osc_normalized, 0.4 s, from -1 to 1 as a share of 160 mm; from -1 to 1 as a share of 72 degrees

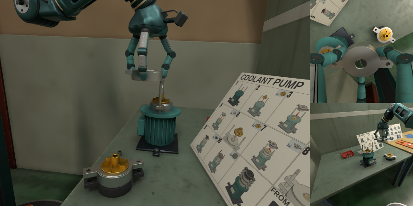R 553 -121 258, 0 -1 -100, -92 -39 0, 73, tips 0 -45 152, 38 22 152, -40 23 152. Base. Camera 580 -582 287, -1 97 -23, 100 2 5

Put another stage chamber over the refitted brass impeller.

[0.189, 0.577, 0.048, -0.006, 0.005, 0.315, 0.21, 0.000, 0.000, 0.000, 0.000, 0.000, 0.000, 0.000, 0.000, 0.000, 0.000, 0.000, 0.000]
